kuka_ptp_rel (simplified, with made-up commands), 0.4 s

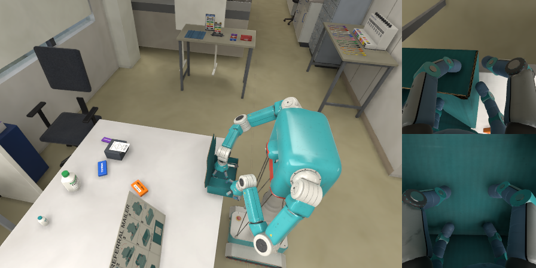R joints 53 13 -65 87 53 -93 31, 384 -11 895, 1 1 -100, 71 71 1, 65, tips 0 -39 123, 41 0 123, 0 40 123, -41 0 123. L joints 15 29 -45 134 25 -101 13, 300 128 932, 27 -20 -94, -59 74 -33, 82, tips 0 31 123, 23 0 124, 0 -65 122, -22 0 124. Torso joints 567. Base. Camera 379 832 2097, 12 -69 -71, -98 -19 2

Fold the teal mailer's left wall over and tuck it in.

R: PTP_REL {A1 0.01, A2 -0.04, A3 -0.03, A4 0.07, A5 -0.04, A6 -0.06, A7 0.11}
R: SET_index({index_x -1.6, index_y 0.0, index_z 0.6})
R: SET_ring({ring_x 1.1, ring_y 0.0, ring_z -0.1})
L: PTP_REL {A1 2.95, A2 -2.64, A3 -4.18, A4 -2.37, A5 -4.11, A6 -6.53, A7 2.10}
L: GRIP(72.0)
L: SET_thumb({thumb_x 0.0, thumb_y -5.6, thumb_z -1.0})
